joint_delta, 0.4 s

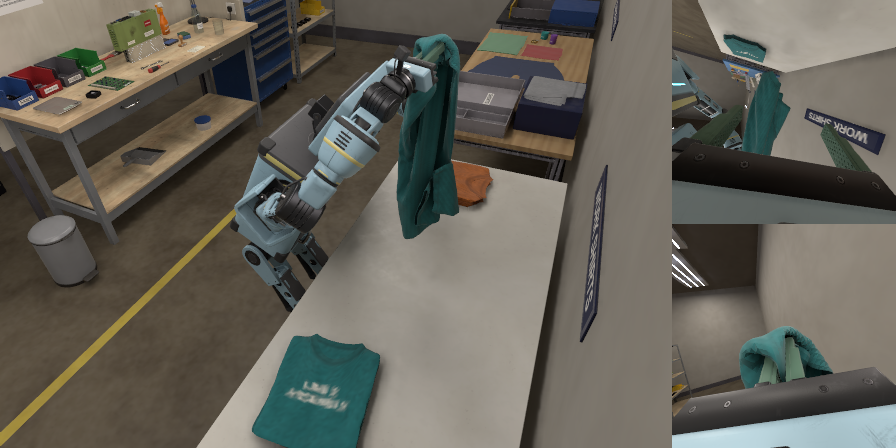R joints 158 35 -74 74 -31 27 -22, 477 -76 1627, 32 89 33, 94 -34 1, 6. L joints 100 102 -67 122 164 -53 -73, 392 314 1128, 33 -91 -27, 94 34 0, 110. Torso joints 405. Base. Camera 762 -1165 2013, -36 68 -64, 90 44 -3

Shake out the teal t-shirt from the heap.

R508460517451494473505501 L500499500501499502501500 B500500500
